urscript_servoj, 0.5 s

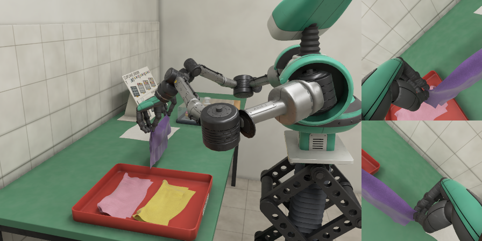R joints 63 37 -52 106 41 -84 44, 556 -107 203, 2 2 -100, 99 14 2, 0, tips 16 31 123, 21 44 123, 5 43 124, -13 47 122, -28 49 109. L joints 76 40 -68 105 47 -79 55, 556 93 202, 2 -1 -100, -100 9 -2, 0, tips 15 -35 123, 21 -47 124, 4 -44 124, -13 -47 121, -28 -49 109. Torso joints 280. Base. Camera 184 1143 585, 22 -93 -30, -97 -24 2
servoj([1.0916, 0.6449, -0.9029, 1.8438, 0.7237, -1.4683, 0.7678]) # right
rq_move(255) # right
set_thumb([0.016, 0.031, 0.123]) # right
set_index([0.021, 0.044, 0.123]) # right
set_middle([0.005, 0.043, 0.124]) # right
set_ring([-0.013, 0.047, 0.122]) # right
set_little([-0.028, 0.049, 0.109]) # right
servoj([1.3250, 0.7038, -1.1939, 1.8336, 0.8251, -1.3814, 0.9625]) # left
rq_move(255) # left
set_thumb([0.015, -0.035, 0.123]) # left
set_index([0.021, -0.047, 0.124]) # left
set_middle([0.004, -0.044, 0.124]) # left
set_ring([-0.013, -0.047, 0.121]) # left
set_little([-0.028, -0.049, 0.109]) # left
set_torso([0.280])
set_base([0.000, 0.000, 0.0000])

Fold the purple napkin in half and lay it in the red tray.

servoj([1.0912, 0.6459, -0.9024, 1.8417, 0.7246, -1.4662, 0.7659]) # right
set_thumb([0.020, 0.064, 0.108]) # right
set_index([0.018, 0.026, 0.113]) # right
set_middle([0.005, 0.036, 0.119]) # right
set_ring([-0.013, 0.048, 0.122]) # right
servoj([1.3253, 0.7006, -1.1947, 1.8302, 0.8245, -1.3814, 0.9621]) # left
set_thumb([0.020, -0.067, 0.107]) # left
set_index([0.018, -0.026, 0.114]) # left
set_middle([0.005, -0.036, 0.119]) # left
set_ring([-0.013, -0.048, 0.121]) # left
set_base([-0.009, 0.124, -0.0073])
